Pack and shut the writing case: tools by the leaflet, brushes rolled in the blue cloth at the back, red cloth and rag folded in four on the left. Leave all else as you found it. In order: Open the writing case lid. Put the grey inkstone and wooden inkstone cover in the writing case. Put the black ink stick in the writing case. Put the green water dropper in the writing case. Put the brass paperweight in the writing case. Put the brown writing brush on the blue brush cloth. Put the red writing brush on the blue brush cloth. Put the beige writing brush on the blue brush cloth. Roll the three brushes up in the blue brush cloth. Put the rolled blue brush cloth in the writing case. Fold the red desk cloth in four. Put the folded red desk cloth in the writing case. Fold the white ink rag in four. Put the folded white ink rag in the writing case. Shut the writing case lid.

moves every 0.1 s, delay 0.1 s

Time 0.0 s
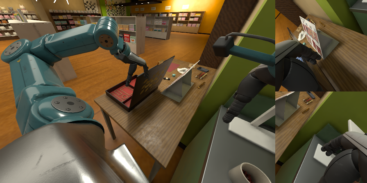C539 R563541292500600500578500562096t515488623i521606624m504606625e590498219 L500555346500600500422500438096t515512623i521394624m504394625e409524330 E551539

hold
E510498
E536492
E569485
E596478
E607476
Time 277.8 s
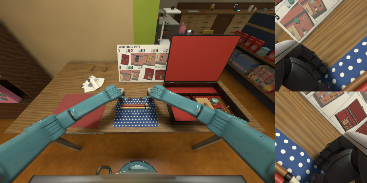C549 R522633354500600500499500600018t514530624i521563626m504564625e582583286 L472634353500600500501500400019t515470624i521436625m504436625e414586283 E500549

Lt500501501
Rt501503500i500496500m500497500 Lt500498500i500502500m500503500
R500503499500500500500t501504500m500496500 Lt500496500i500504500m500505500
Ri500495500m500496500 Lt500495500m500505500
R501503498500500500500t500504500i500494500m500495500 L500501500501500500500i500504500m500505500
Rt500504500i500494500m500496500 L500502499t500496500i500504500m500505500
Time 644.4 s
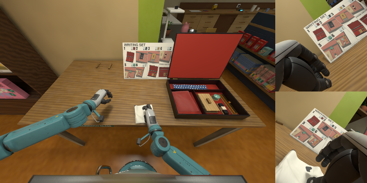C549 R512629323483575564501435576035t515522625i521572625m504572625e579608230 L457611339525585546486550415004t515463624i521443626m504444625e380576256 E500549

R500501481
R500500483
R500500487
R500501490
R500500495
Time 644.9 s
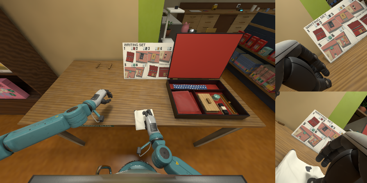C549 R512629314483575564501435576035t515521624i521572625m504572625e581607224 L457611339525585546486550415004t515463624i521443626m504444625e380576256 E500549

Rt500498501
hold
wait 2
R500496500501500500500
R501491498503500500500t500499500
R501489494504500500500
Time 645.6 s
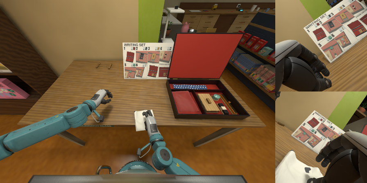C549 R512628314483574565501434575036t515520625i521572625m504572625e581607222 L457611339525585546486550415004t515463624i521443626m504444625e380576256 E500549

R500490490505500500500t500501500
R500493485506500500500
R500497480506500500500
R500499478505500500500t500501500
R500501478505500500500
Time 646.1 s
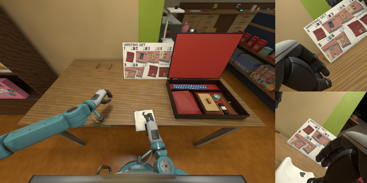C549 R512624306483567572501427568036t515521625i521572625m504572625e583606217 L457611339525585546486550415004t515463624i521443626m504444625e380576256 E500549

R501505479506500500500e507496493
R501509480508500500500
R500513484509500500500
R500517487510499500500
R500519492509497500500
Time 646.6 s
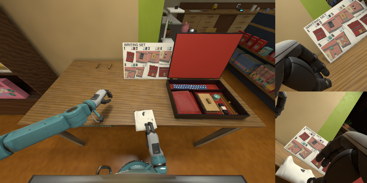C549 R513628296483557580501419558035t515522625i521572625m504572625e585604213 L457611339525585546486550415004t515463624i521443626m504444625e380576256 E500549

R500518496508496500500
R500515499507496500500
R500511499505497500500
R500506500502498500500
R500502500
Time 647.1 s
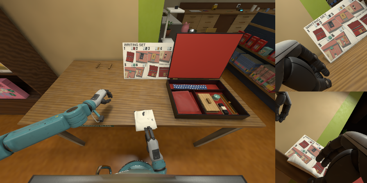C549 R512635295478546586498412547035t515522625i521572625m504572625e586605218 L457611339525585546486550415004t515463624i521443626m504444625e380576256 E500549

hold
hold
hold
R501501503502499500500
R501501506504498500500
R502501508505497500500
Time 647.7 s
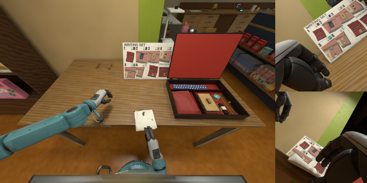C549 R513636296477545586497411545035t515522625i521572625m504572625e586605219 L457611339525585546486550415004t515463624i521443626m504444625e380576256 E500549

R502501510505497501500
R501501511505497501500
R500500511505497500500
R500500511504498500500
R500499511
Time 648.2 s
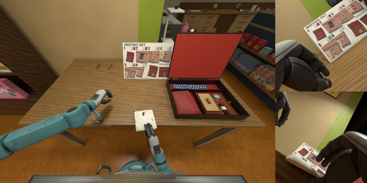C549 R513635301472536589495407537035t515522625i521572625m504572625e587606225 L457611339525585546486550415004t515463624i521443626m504444625e380576256 E500549

R500497510502500500500
R500495508502500500500
R500495504
R500495501
R500497500
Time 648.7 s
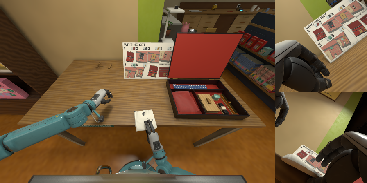C549 R513633305471534590496406534035t515522625i521572625m504572625e586606229 L457611339525585546486550415004t515463624i521443626m504444625e380576256 E500549

hold
R500500500
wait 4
R500500499
hold
hold
hold
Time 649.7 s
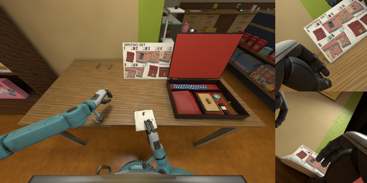C549 R513633305471534590496406534035t515522625i521572625m504572625e587606228 L457611339525585546486550415004t515463624i521443626m504444625e380576256 E500549

Rt500506500i500496500m500495500
hold
R500501500i500496500m500495500
Rt500505500i500496500m500495500
Rt500505500i500496500m500495500
Rt500505500i500496500m500495500
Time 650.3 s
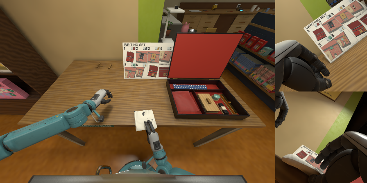C549 R513633305471534590496406534022t515529625i521566625m504565625e587606228 L457611339525585546486550415004t515463624i521443626m504444625e380576256 E500549

Rt500505500i500496500m500495500
Rt500506500i500496500m500495500
Rt500506499i500496500m500495500
Rt500507499i500496500m500495500
Rt500507499i500496500m500495500
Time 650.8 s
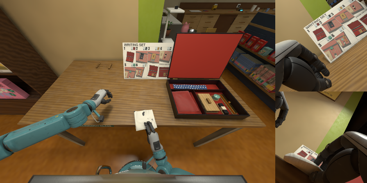C549 R513633304471534590496406534010t515534625i521560625m504557625e587606228 L457611339525585546486550415004t515463624i521443626m504444625e380576256 E500549

Ri500496500m500495500
R500499501t500507499i500495500m500495500
Rt500507499i500495500m500494500
Rt499507499i500495500m500494499
Rt499508499i500494500m500495499
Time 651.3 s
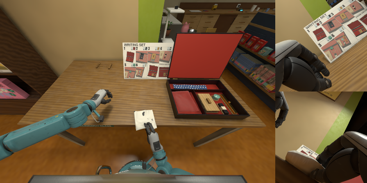C549 R513633304471534590496406534001t516537625i521555626m504551627e587606228 L457611339525585546486550415004t515463624i521443626m504444625e380576256 E500549

Rt500504499i500493499
Rt500506498m500497498
Rt500512496m501494497
Rt501518495i498492497m501493497
Rt501521493i498490495m501492496
Ri498490496
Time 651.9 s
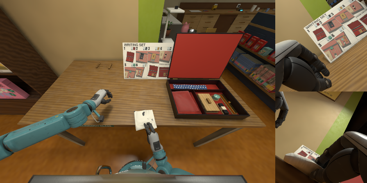C549 R513633304471534590496406534000t515536626i522552626m504550627e587606228 L457611339525585546486550415004t515463624i521443626m504444625e380576256 E500549

Ri499490496
R501501501
hold
hold
R500501501
R501502500
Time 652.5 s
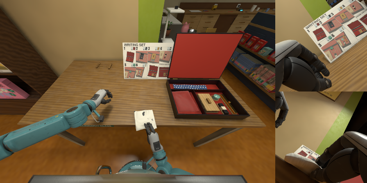C549 R513633304471534590496406534000t515536626i521552626m504550627e587606228 L457611339525585546486550415004t515463624i521443626m504444625e380576256 E500549

hold
R500501500
hold
hold
Rt501516495i500492497m501493497
Rt501513496i500495498m501494497
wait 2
Ri499494498
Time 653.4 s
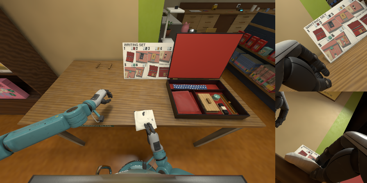C549 R513634304471534590496406534000t515536626i521552626m504550627e586606228 L457611339525585546486550415004t515463624i521443626m504444625e380576256 E500549

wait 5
R500493504496500500500
R500485509492500499500
R501477514489501498500
R500474517487500498500
R500471517486500499500
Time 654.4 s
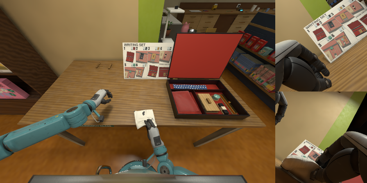C549 R513627308473546585494411546000t515536626i521552626m504550627e589605226 L457611339525585546486550415004t515463624i521443626m504444625e380576255 E500549

R500469518486501499500
R501468519486501498500
R502468519487500498500e499502513
R504469520487500499500e502501528
R505470521487501499500e502500536
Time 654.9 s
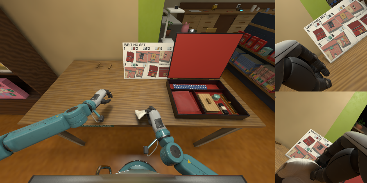C549 R514612317474566571493426567000t515536626i521552626m504550627e590604226 L457611339525585546486550415004t515463624i521443626m504444625e380576256 E500549

R507473521488501498500
R510475520489501498500
R515477520490501499500
R519479520491501499500
R522481519492501499500
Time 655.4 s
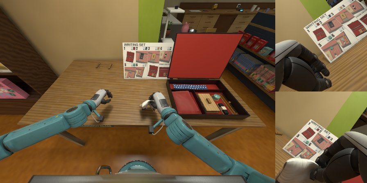C549 R520598328477579557493441580000t515536626i521552626m504550627e591603245 L457611339525585546486550415004t515463624i521443626m504444625e380576256 E500549

R524484518493501499500
R527488518493502500500
R529492518494502500500e521481513
R531494516495502500500e524480508
R531495514497502500500
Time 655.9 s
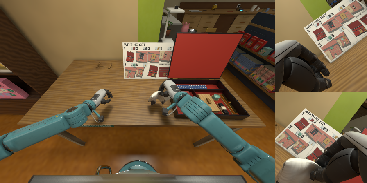C549 R534592337480586547494451587000t515536626i521552626m504550627e600595256 L457611339525585546486550415004t515463624i521443626m504444625e380576256 E500549

R532497513497502500500
R532497513497502500500
R533497512497501500500
R533498511497501499500
R533499511497502499500
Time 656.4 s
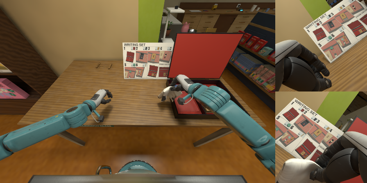C549 R551590343481589542497456590000t515536626i521552626m504550627e612585255 L457611339525585546486550415004t515463624i521443626m504444625e380576255 E500549

R533499511498502500500
R533500510498501500500
R534501509498501500500
R534502509498502500500
R533504508e514481492
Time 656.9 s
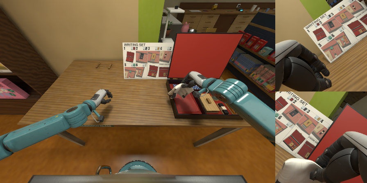C549 R569590349482590539499460592000t515536626i521552626m504550627e621575252 L457611339525585546486550415004t515463624i521443626m504444625e380576256 E500549

R531504508499502500500
R527504506
R522503505499501500500
R517503503
R509501502
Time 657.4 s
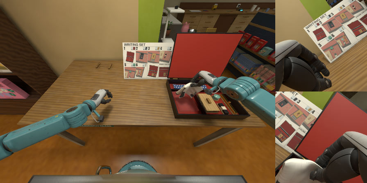C549 R583592352483591538501462593000t515536626i521552626m504550627e626567248 L457611339525585546486550415004t515463624i521443626m504444625e380576256 E500549

hold
hold
hold
hold
hold
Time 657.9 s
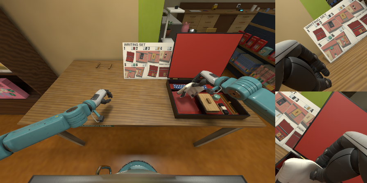C549 R585592352483591538501462593000t515536626i521552626m504550627e627566248 L457611339525585546486550415004t515463624i521443626m504444625e380576256 E500549

hold
hold
hold
hold
hold
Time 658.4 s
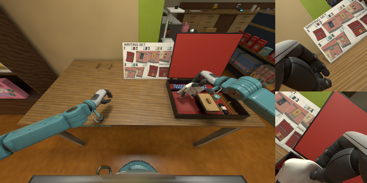C549 R585592352483591538501462593000t515536626i521552626m504550627e627566248 L457611339525585546486550415004t515463624i521443626m504444625e380576256 E500549

hold
hold
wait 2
R500500498497500499500
R500500495494500499500
R500500491491500498500
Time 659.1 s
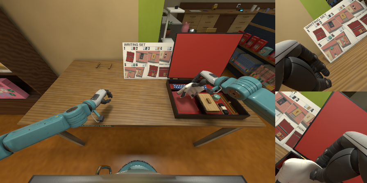C549 R585592352483592536501464593000t515536626i521552626m504550627e627566248 L457611339525585546486550415004t515463624i521443626m504444625e380576256 E500549

R500500489489501498500
R500500489487501498500
R500501489487500498500
R500502489488500498500
R500502489488500498500
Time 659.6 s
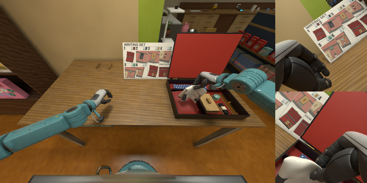C549 R585592346487598517501483598000t515536626i521552626m504550627e627563251 L457611339525585546486550415004t515463624i521443626m504444625e380576256 E500549

R500502490487500498500
R500503490487500498500
R500505490488500499500
R500506491488500499500
R500505493490500499500
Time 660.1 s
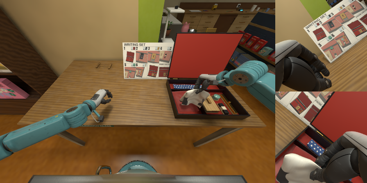C549 R585594339490599495501505600000t515536626i521552626m504550627e626562256 L457611339525585546486550415004t515463624i521443626m504444625e380576256 E500549

R499503495493500499500
hold
R500500499
hold
hold
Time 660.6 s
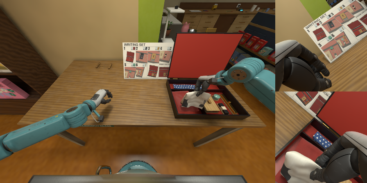C549 R585596337491598485501516599000t515536626i521552626m504550627e625562259 L457611339525585546486550415004t515463624i521443626m504444625e380576256 E500549

hold
hold
hold
hold
hold
